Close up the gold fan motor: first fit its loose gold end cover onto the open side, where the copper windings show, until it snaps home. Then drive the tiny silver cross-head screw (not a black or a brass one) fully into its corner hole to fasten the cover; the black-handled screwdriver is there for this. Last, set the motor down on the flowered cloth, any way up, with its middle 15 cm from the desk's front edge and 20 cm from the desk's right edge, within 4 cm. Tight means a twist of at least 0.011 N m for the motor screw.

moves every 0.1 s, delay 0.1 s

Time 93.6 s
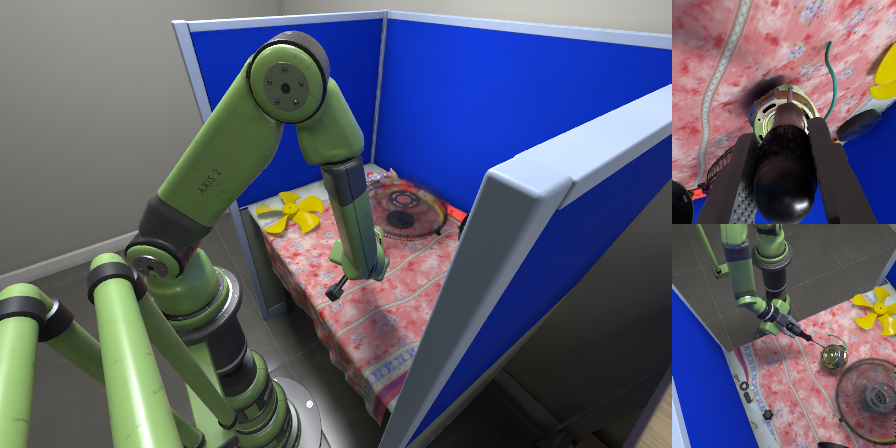C540 R513628367502574567410472533031

R497498502502537539500
R498497503502537540500
R498497503502537540500
R499497503502537540500
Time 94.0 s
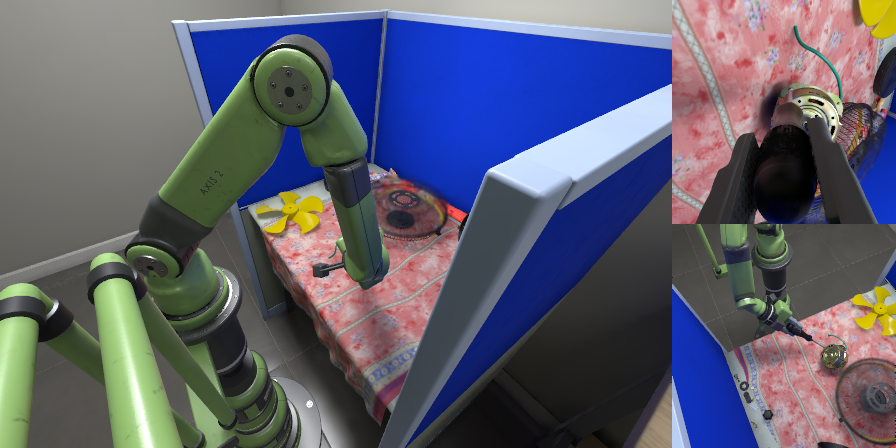C540 R512628368497572569458436565031

R500497502502538540500
R501497502502538540500
R501497502502538540500
R502497503502537540500
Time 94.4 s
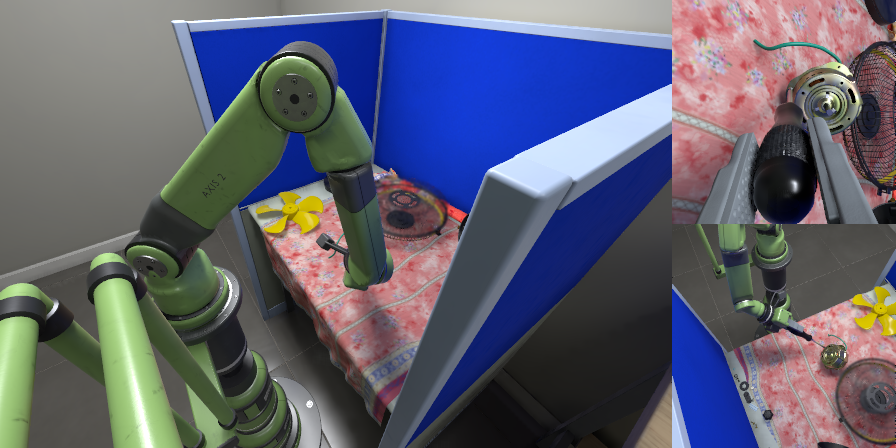C540 R512627369495568573530431566031

R503497502502537540500
R503498502502538541500
R503498501502537540500
R503499501502538540500
